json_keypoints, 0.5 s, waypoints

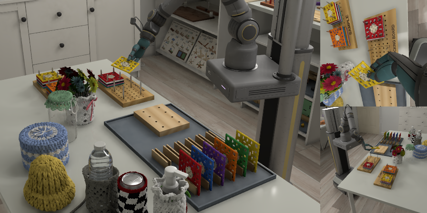R 529 -37 165, 67 70 -22, 2 -32 -95, 2, tips 12 32 104, 18 47 106, 4 47 105. Base. Camera 867 1645 828, -24 -86 -45, -96 26 1
{"arm": {"points": [448.1, -121.9, 191.9, 528.9, -33.9, 175.9, 529.3, -40.9, 155.0], "thumb": [12.5, 32.1, 104.4], "index": [18.2, 46.6, 105.7], "middle": [3.7, 47.0, 105.1]}, "base": [0.0, 0.0, 0.000]}

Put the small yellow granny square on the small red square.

{"arm": {"points": [440.6, -207.0, 126.6, 554.9, -169.3, 127.7, 553.5, -169.8, 107.7], "thumb": [13.1, 39.6, 102.2], "index": [16.9, 41.8, 103.9], "middle": [3.8, 44.1, 103.8]}, "base": [0.0, 0.1, 0.000]}
